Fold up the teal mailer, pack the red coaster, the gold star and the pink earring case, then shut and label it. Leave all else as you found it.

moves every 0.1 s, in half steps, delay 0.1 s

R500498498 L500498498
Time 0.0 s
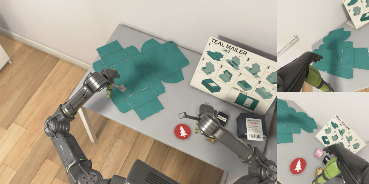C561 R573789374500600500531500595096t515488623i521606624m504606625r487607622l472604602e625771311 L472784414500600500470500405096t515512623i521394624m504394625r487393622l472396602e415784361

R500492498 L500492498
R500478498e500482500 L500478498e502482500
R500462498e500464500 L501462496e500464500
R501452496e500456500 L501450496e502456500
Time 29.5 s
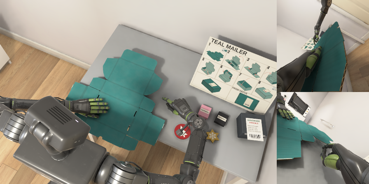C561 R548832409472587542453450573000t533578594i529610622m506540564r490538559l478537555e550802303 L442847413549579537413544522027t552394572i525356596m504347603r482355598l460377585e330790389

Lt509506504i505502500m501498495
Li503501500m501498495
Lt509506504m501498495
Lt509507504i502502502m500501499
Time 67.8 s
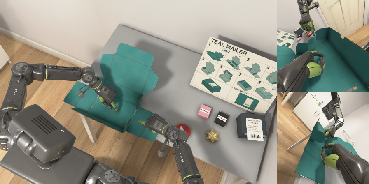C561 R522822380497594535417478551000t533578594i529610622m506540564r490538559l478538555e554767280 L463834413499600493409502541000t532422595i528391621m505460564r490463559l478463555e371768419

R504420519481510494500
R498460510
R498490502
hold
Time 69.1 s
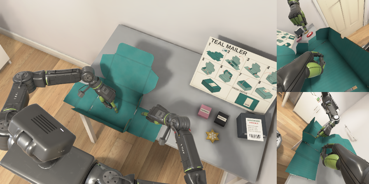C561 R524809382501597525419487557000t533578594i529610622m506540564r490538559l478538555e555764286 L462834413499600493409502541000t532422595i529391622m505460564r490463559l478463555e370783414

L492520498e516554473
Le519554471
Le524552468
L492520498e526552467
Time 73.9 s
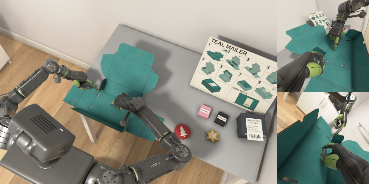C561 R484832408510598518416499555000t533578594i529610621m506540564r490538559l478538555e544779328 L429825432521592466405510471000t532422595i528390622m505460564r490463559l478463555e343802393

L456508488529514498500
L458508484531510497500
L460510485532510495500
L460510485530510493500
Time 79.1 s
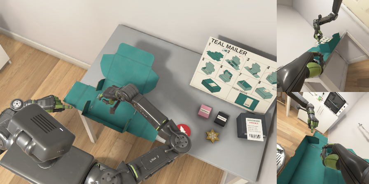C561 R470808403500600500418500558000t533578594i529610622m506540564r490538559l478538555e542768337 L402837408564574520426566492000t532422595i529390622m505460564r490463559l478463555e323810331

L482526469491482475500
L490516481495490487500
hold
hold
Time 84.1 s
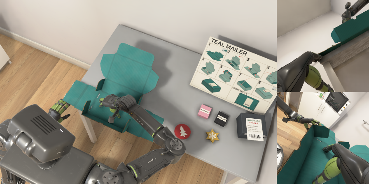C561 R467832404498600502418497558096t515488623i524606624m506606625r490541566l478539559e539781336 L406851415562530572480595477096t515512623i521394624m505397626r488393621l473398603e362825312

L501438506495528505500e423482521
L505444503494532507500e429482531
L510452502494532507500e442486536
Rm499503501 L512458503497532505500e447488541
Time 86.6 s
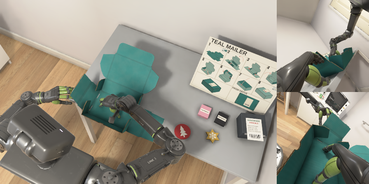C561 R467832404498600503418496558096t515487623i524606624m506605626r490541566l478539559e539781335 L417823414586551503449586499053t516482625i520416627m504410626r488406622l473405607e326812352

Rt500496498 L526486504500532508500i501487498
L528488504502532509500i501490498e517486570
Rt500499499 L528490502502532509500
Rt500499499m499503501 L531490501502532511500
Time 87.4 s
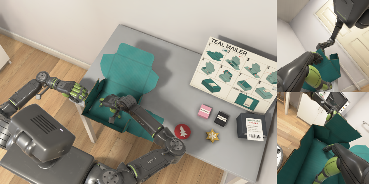C561 R467832404498600503418496558096t516485620i524606624m506608625r490541566l478539559e539782335 L430819412570565469441576526081t515499625i522401624m504407626r488406622l473405607e336808380

Rt499500500 L532510485507500514500i500505501
Rm499501501 Li500504501
Li500503500
Rm499501502
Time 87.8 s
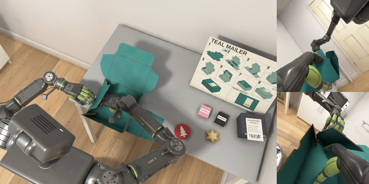C561 R467832404498600503418496558096t515485620i524606624m506608625r490541566l478539559e539782335 L436821410562573471434569531079t515500625i521405626m504406625r488406622l473405607e339808383

Rm499500502
hold
Rt499500500
Rm499500501
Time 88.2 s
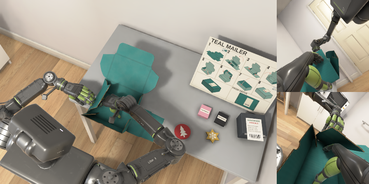C561 R467832404497600503418496558096t515485620i524606624m506608625r490541566l478539559e539782335 L436821410562573471434569531078t515500625i521407625m504406625r488406622l473405607e339808383

Lm501501500
Rm499499501
hold
hold
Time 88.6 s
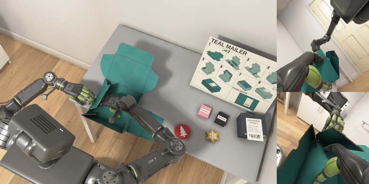C561 R467832404497600503418496558096t515485620i524606624m506608625r490541566l478539559e539782335 L436821410562573471434569531078t515500625i521407625m504406625r488406622l473405607e339808383

Rt498500500 Lm500501501
Rm499498502 L495500503498500498500
L468490515493498486500
L441484525489496475500e476498478
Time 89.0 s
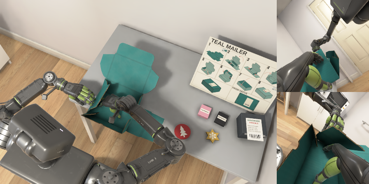C561 R467832404497600503418496558096t515484620i524606624m506608625r490541566l478539559e539782335 L436821410563572470435570530078t515500625i521407625m504406625r488406622l473405607e339808383

Rt499500500m499497502 L442490522491484477500
L455500510493472484500
L465506502497466487500
L467510499498464489500
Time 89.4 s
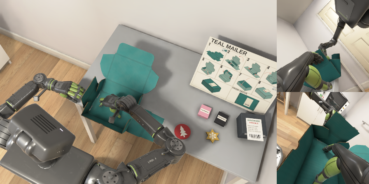C561 R467832404497600503418496558096t514484620i524606624m506607625r490541566l478539559e539782335 L425819414576559475444581519077t515500625i521407625m504407626r488406622l473405607e332808375

Rm499497502 L469512499498464491500
R503514497 L471514500498464491500
R505490497 L474518498500464490500
R507458495t500501501m499496501 L476520499500464490500
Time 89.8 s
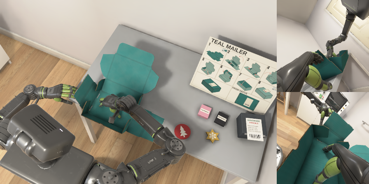C561 R467832404497600503418496558096t514484620i524606624m506607625r490541566l478539559e539782335 L418822414585553496447585502078t515500625i521407625m504407626r488406622l473405607e325810358

R515424497t501503502m500497500 L476522499502464490500e510516422
R528404496t501503502m501501499 L475522494502464490500e518518420
R536400494 L472524487502466490500e540528407
R541408491498502502500m501502499 L468528478502466492500e552528397
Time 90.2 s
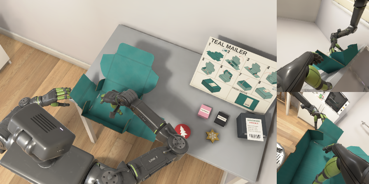C561 R470818404500600500418500558096t514487622i524606624m506604626r490541566l478539559e542774336 L412827415586546520455589490078t515500625i521407625m504407626r488406622l473405607e327814340

R551436483493510511500 L457534453504466493500e552510383
R563466477490518518500 L449534435505470495500e541490384
R567488474487524522500 L466514449505490507500
R565498474486526524500 L491494477504512519500
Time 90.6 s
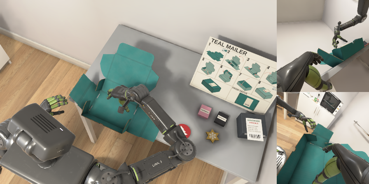C561 R481804400493600497423496564096t515487623i524606624m507606625r490541566l478539559e547768328 L402834407581541543464591482078t515500625i521407625m504407626r488406622l473405607e338817315

R563502477488524524500 L501484494504522528500
R563502477487524522500 L501482494503522530500
R563502475487524522500 L501482494504522528500
R564502474489524522500 L502480492504522528500e440456548
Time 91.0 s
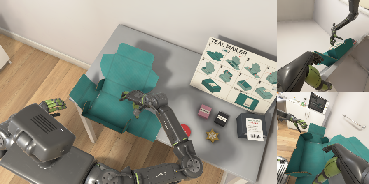C561 R494804394474596491438491578096t515487623i524606624m507606625r490541566l478539559e552770313 L401832403577554535446583490078t515500625i521407625m504407626r488406622l473405607e327810318

R564502474489524522500 L502480492504522528500e441452550
R561502475486524524500 L502482492506520528500e447450553
R553502481488524524500 L502484492506520528500e453448555
R542502487490522524500 L504482493503520530500e458446560
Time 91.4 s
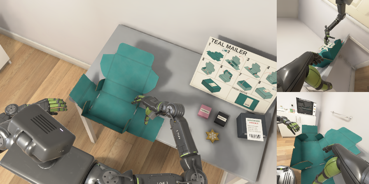C561 R508804388455589489455488589096t515487623i524606624m507606625r490541566l478539559e555770300 L401829401568569525428570503078t515500625i521407625m504407626r488406622l473405607e315800329

R530504497490522524500 L504482493503520530500e463444563
R521506505492522525500 L502482492504522528500e469442565
R512506511494522527500 L502482492504522528500e474440568
R507506514494522527500 L504484493504520526500e481444563
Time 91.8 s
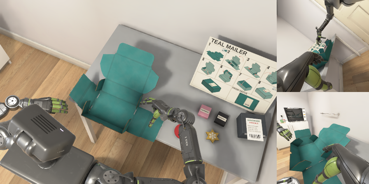C561 R514804387437578493473487596096t515487623i524606624m507606625r490541566l478539559e555771294 L401825399555582518416552518078t515500625i521407625m504407626r488406622l473405607e306787343

R503506515494520527500 L503490497502512517500
R502506517494520527500
R498506518494522527500
R496504518496522528500
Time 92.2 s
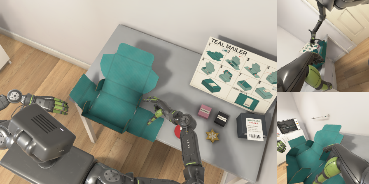C561 R515805391422562501492488599096t515487623i524606624m507606625r490541566l478539559e554774293 L402824398545588515412540527078t515500625i521407625m504407626r488406622l473405607e304779352

R494506517496520528500
R496508519496520528500
R496506519496522528500
R496506519496522528500e497512497
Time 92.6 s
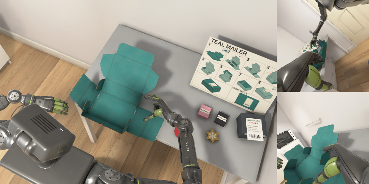C561 R513806396411545512509492599096t515487623i524606624m507606625r490541566l478539559e553778292 L402824398545588515413541527078t515500625i521407625m504407626r488406622l473405607e304779352

R494506519496520528500e498508500
R494506519496520528500e496510501
R494506519496522528500e494514499
R494506519496522528500e494516499
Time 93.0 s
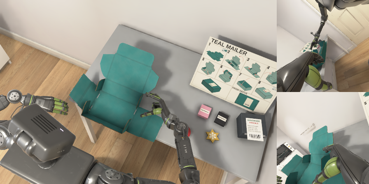C561 R512807401407525525526499597096t515487623i524606624m507606625r490541566l478539559e552781292 L402823398545588515413541527078t515500625i521407625m504407626r488406622l473405607e304779352

R494506517496522528500e492522500
R494506517494520525500e492520500
R496504509496512516500e494514501
hold
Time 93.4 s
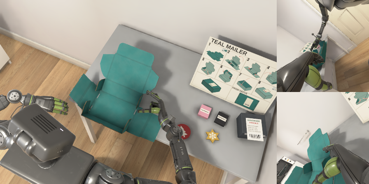C561 R511808406409507540541510591096t515487623i524606624m507606625r490541566l478539559e550785292 L402823398545588515413541527078t515500625i521407625m504407626r488406622l473405607e304779352

hold
R500498500
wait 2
L498498498
hold
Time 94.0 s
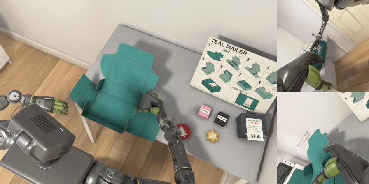C561 R511808406409506541542511590096t515487623i524606624m507606625r490541566l478539559e550785292 L402824398545588515413541527078t515500625i521407625m504407626r488406622l473405607e304779352

hold
hold
L500498500t504498500i500497500m500499500
Lt532479499i501488498m500489500r499496500l499500500
Lt554453487i503469488m500469496r498484498l497494497
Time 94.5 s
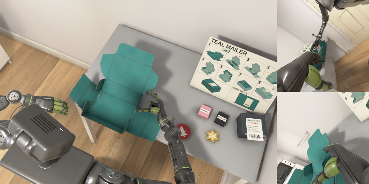C561 R511808406409506541542511590096t515487623i524606624m507606625r490541566l478539559e550785292 L401823398545588515413541527078t518498625i521405625m504407626r488406622l473405607e304779352

Lt551429468i504460478m500456488r496464488l493485492
Lt517421454i504465476m500454478r496459480l491479486
Lt487438461i503479482m500470481r497468480l491482485
Lt485468478i501492492m500487489l494485484
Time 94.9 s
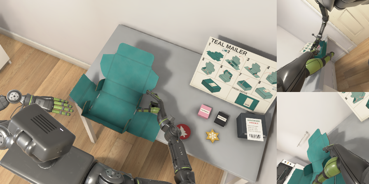C561 R511808406409506541542511590096t515487623i524606624m507606625r490541566l478539559e550785292 L401823398545588515413541527045t574419589i526362603m504355610r484366607l465387597e304779352

Lt492491494i501499499m500499498r499495495l496490488
Lt498505506i501507507m500522515r500509507l499498497
Lt492512514i502520517m501577518r503555522l502520513
Lt483517517i502525519m501606481r506597497l511564512
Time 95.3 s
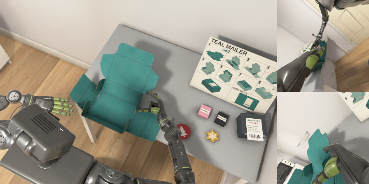C561 R511808406409506541542511590096t515487623i524606624m507606625r490541566l478539559e550785292 L401823398545588515413541527025t560402579i527362602m504362614r483363605l461380589e304779352

Lt474517513i502520513m501583445r507591456l516581479
Lt479509505m501536447r501551442l513558453
Lt489503498i500508504r500512462l508521456
Lt497502500m500500493r501499485l503501480
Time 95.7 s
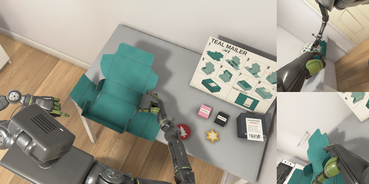C561 R511808406409506541542511590096t515487623i524606624m507606625r490541566l478539559e550785292 L401823398545588515413541527000t534419594i530385619m505460571r490464568l477463566e304779352

Lt500503501m500499494l501499495
Rt500516502i500488501m500488500 L518500494502502500500t500503503l500500498
L553502483502506502500t500502501
Ri500487500m500488500 L571504477501508504500t500501500r500500499
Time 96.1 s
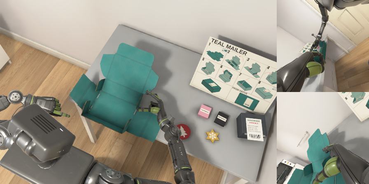C561 R511808406409506541542511590091t515494624i523599626m507600626r490541566l478539559e550785292 L404824397545588515413540528000t533421595i529390621m506460564r490462559l478463555e304779353

R502500500500500502500t500501501i500500501m500499500 L562504479503508505500e517468588
Rt500510499i500485500m500484500 L552502481503508505500e522508556
Rt500500498i500498500m500497500 L547502482502506502500e527552525
L558504478502506502500e540588513
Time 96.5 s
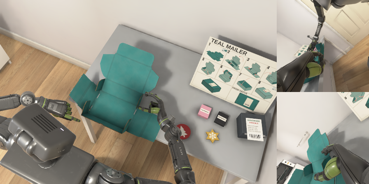C561 R511808406409505541542511590066t515506626i523586626m507587626r490541566l478539559e550785292 L417825393542590514413536534000t533422594i529390621m506460564r490462559l478463554e307775370

L574506474503510505500e563608521
L586504473505512505500e584612527
L591506472503512507500
R490502510498500502500 L589506469503510507500
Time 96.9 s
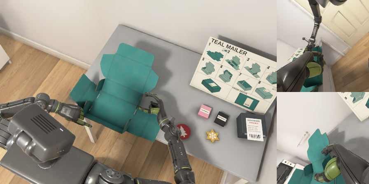C561 R511808406409505541542511590071t515504625i523590626m507590625r490541566l478539559e550785292 L434827387540591512414532541000t533422594i529390621m506460564r490462559l478463554e321797374

R469508528491500504500e502494535 L587506471505510505500
R458514531487500505500e504486544 L587506471505512505500
R463520516484500507500e505486532 L587506471503512507500
R473518494e503494507 L575498484503508505500
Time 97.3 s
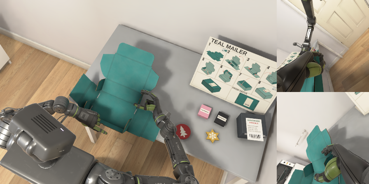C561 R505811411409505541541519589072t515504624i523590626m507590625r490541566l478539559e550784298 L454829380536593511417526549000t533422594i529390621m506460564r490462559l478463554e344813381

R481504477503500497500e498508483 L556482507502504502500
R481496467512500492500e493518468 L534476520
R481498467514500493500m499499500 L515478522500502500500
R483498467512500494500 L508484520
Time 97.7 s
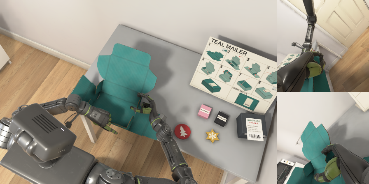C561 R501812407409505541542516590072t515504624i523590626m507591625r490541566l478539559e550785295 L465826382534593511418524551000t533422594i529390621m506460564r490462559l478463554e361817386

R483500467507500497500 L506488518
R485502468504500499500m498498500 L506488518
R485502468 L506488518m500500501
R484504470498500502500 L508490520
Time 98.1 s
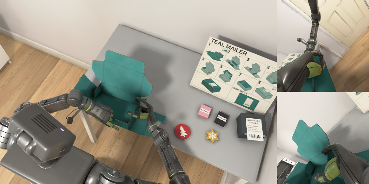C561 R498812400409505542542510590072t515504624i523590626m507591625r490541566l478539559e548789289 L467824386534593511418524552000t533422594i529390621m506460564r490462559l478463554e364815389

R484506472495500503500m498498500 L508492520
R487508476500500500500 L508494520
R493508486509500496500 L508496520
R496510491516500493500m498499500 L505498515
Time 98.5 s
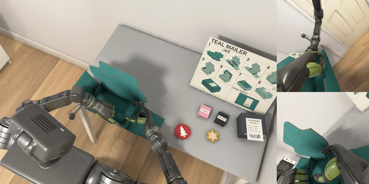C561 R495813395409505542542509590072t515504624i523590626m507590625r490541566l478539559e547790283 L469822390534593511418524552000t533422594i530390621m506460564r490462559l478463554e366814391

R497512495518500492500 Lm500500499
R497510495516500491500 L500498502i499501500
R497508495514500493500
R497506497 L498498500i498501500
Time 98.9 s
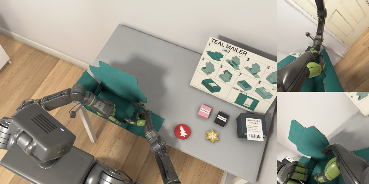C561 R495815394410505542542495591072t515504624i523590626m506591625r490541566l478539559e543796281 L469822392534593511418524552000t533422594i530390621m506460564r490462559l478463554e367813392

R498504498502500498500
Rt499499500
hold
R498502500t498499500m499498500
L484494490500498498500i499501501
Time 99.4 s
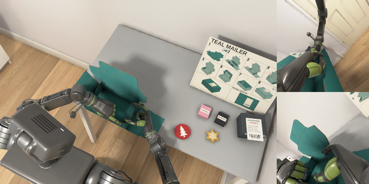C561 R495816394410505542542492590072t517504625i523590626m506591625r490541566l478539559e542797281 L469822392534593511418524552000t533422594i529390621m506460564r490462559l478463554e367813392

R498504500t497499500 L457490474499494496500
L428494473496488491500
Rt496499499m499498500 L406504489493482486500i501500500e378500439
Rt497499500m500498500 L395512503490478481500e357482424
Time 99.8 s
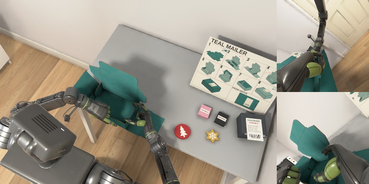C561 R495816394410505542542492590072t517503625i523590626m506590625r490541566l478539559e542797281 L461821388537592512416528547000t533422594i528390622m506460564r490462559l478463554e357814388

Rt498504500i500498500m500497500r500500499l501500499 L393514508490474481500e352458419
Rt499508500i500496500m500495500r500500497l501500497 L398514507490474481500e362434421
Rm500496500 L406514505492478482500e377410435
Rt498504500i500498500m500498500r500500497 L412514507491480484500e397394450
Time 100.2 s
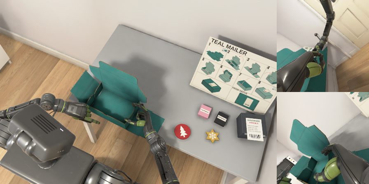C561 R494816394410505542542492590068t517506625i523589626m507589625r490541565l479539558e542798281 L439824389547587513414542529000t533422594i529390622m506460564r490462559l478463554e326805371

Rt498500500i500501500m499500500r499500497l500500498 L422512511491480486500e425410450
Rt498498500l500501498 L429512513493480486500e453454426
Rt498497500i500502500m499501500r500501499l500501499 L431512515493482484500e478502390
Rt498497500 L425510522490480479500e504534367
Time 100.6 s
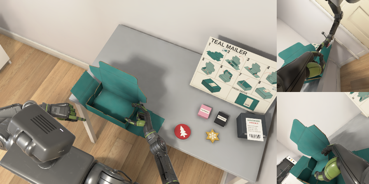C561 R494816394410505542542492590064t517509625i523588626m507588625r490540561l479539555e542798281 L422826391556582515417554514000t533422594i529390622m506460564r490462559l478463554e308788358

Rt498497500r500500501l500500502 L422508527487478475500e521544371
Ri500501500r500500502 L425506530488480473500
Rt498498500 L429506531488482473500
Rr500500502l501499501 L431506533486480472500
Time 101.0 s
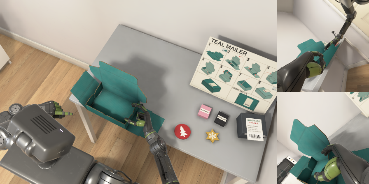C561 R494816394410505543542492590068t517506625i523589626m507589625r490541562l478540556e542798281 L406827396567572518427568498000t533422594i529390622m506460564r490462559l478463554e311796332

Rl501499501 L440504529487482475500e526522465
Rm499500500 L467502517493490486500
Rr500500501l500500501 L490502506497498495500
hold
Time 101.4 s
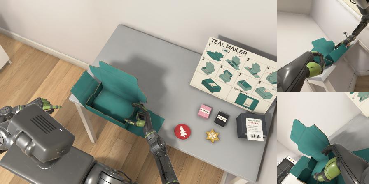C561 R494816394410505543542492590069t517505625i523589626m507590625r490541564l479539558e542797281 L394827401576562521440579485000t533422594i529390622m506460564r490462559l478463554e316800324

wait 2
Rt498500500r500500499l500500499
L503500503
hold
L502500502
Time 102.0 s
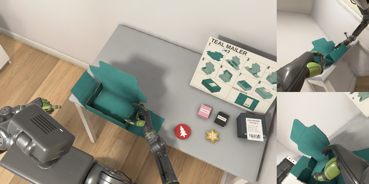C561 R494816394410505543542492590069t517505625i523589626m507590625r490541564l479539558e542798281 L394827401576561520441579484000t533422594i529390622m506460564r490462559l478463554e317801324

Rt498501500m500499500
Rr500500499
hold
Rl500501499 Lt500503504i499500500m500501502
Lt498521520i497501501m500501517r500502505l501500502
Lt492549531i494503502m499484546r499498536l502504518
Lt486574526i494504503m499456557r497470559l499489545
